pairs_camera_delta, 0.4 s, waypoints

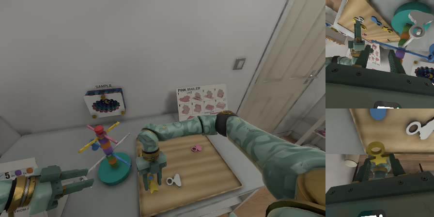R -41 308 468, 4 99 15, 91 -10 40, 46. L -251 226 374, 59 23 78, -74 -24 63, 45. Base. Head -27 34. Camera 616, 0 -83 -57

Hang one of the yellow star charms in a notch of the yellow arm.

R: position x=+3 y=-83 z=-25 rotation rx=+4.7 ry=-25.2 rz=+4.7 grip=-10 | L: position x=+88 y=-106 z=-12 rotation rx=-1.6 ry=+26.0 rz=-3.1 | base forward=+0 left=+0 turn_left=+0.0
